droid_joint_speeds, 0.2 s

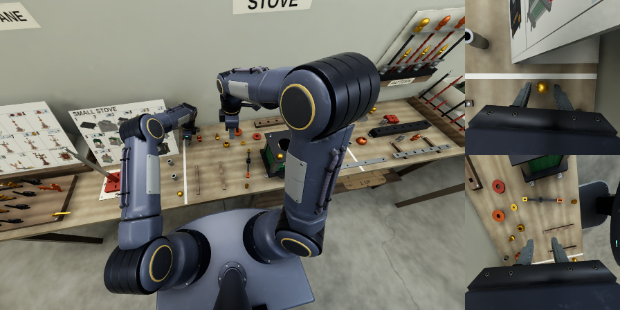R joints -47 34 -36 94 -1 64 115, 459 -96 256, 0 0 -100, -99 17 0, 36. L joints -9 75 1 51 -40 65 115, 638 137 30, 2 26 -97, 100 -10 0, 46. Torso joints 478. Base. Camera 41 -14 757, 52 -11 -85, -20 -98 0

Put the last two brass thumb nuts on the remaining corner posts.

[0.00, 0.00, 0.00, 0.00, 0.00, 0.00, 0.00, 0.67, 0.01, 0.04, -0.01, -0.02, 0.00, -0.03, 0.01, 0.58, 0.000, 0.000, 0.000, 0.00]
